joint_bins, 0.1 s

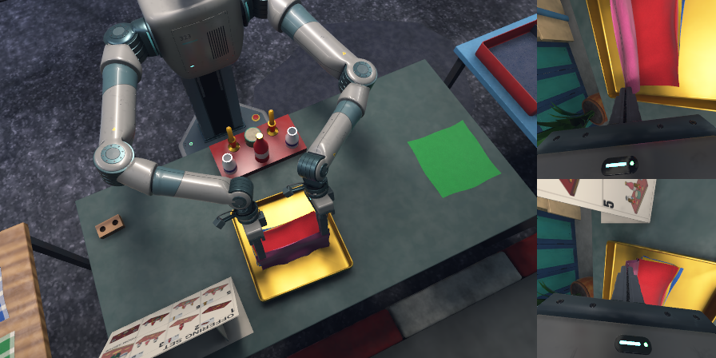R joints 94 22 -103 83 -114 68 -18, 806 -105 124, 49 -3 -87, -87 5 -49, 2. L joints 82 23 -83 80 58 -75 -34, 818 109 123, 49 -3 -87, -87 5 -49, 2. Torso joints 679. Base. Camera 1058 -136 1274, -38 12 -92, 41 91 -4

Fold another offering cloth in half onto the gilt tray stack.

127 130 126 135 122 128 136 6 126 131 127 136 123 128 134 6 128 128 128 128
